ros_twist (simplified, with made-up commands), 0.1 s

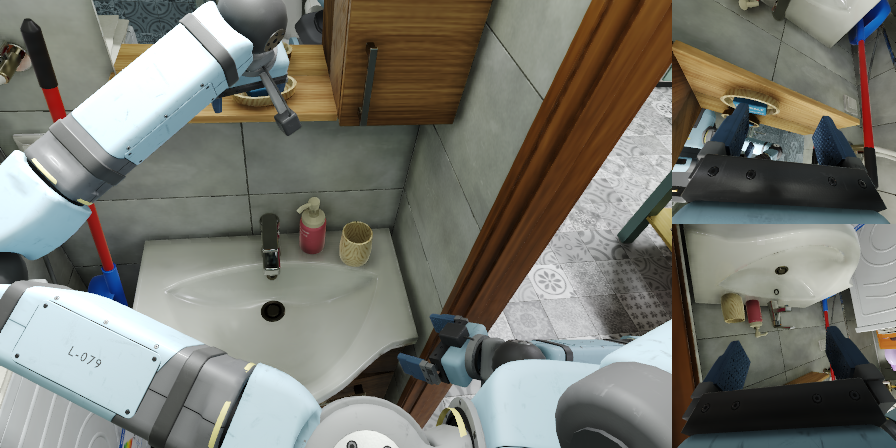R 325 160 1060, 43 66 -61, -83 56 3, 94. L 514 496 1399, 46 23 -86, -52 85 -5, 79. Camera -58 328 1780, 66 1 -75, 10 -99 7

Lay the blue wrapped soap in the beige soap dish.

right_twist: {linear: {x: 0.001, y: 0.000, z: 0.000}, angular: {x: 0.00, y: 0.00, z: 0.00}}
right_gripper: {position: 0.094}
left_twist: {linear: {x: -0.056, y: 0.004, z: 0.006}, angular: {x: 0.04, y: -0.10, z: 0.08}}
left_gripper: {position: 0.079}
